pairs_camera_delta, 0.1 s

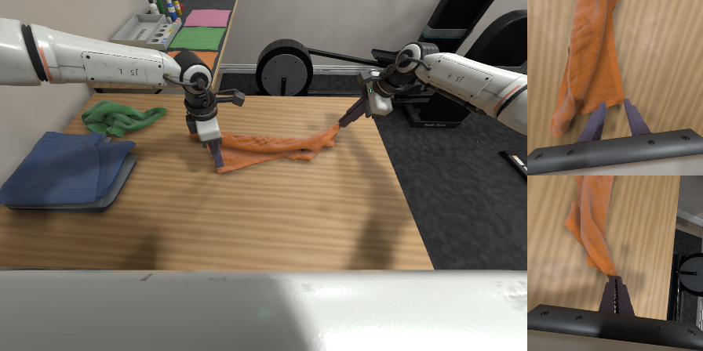R 276 -184 675, -25 29 92, 2 -95 31, 3. L -139 -57 594, 0 54 84, 30 80 -52, 42. Base. Head 0 57. Camera 1329, 0 -54 -84

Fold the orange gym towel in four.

R: position x=+0 y=+0 z=+0 grip=+3 | L: position x=+7 y=+11 z=+8 rotation rx=+0.0 ry=+0.2 rz=+0.0 | base forward=+0 left=+0 turn_left=+0.0 | head pan=+0.0 tilt=-0.1
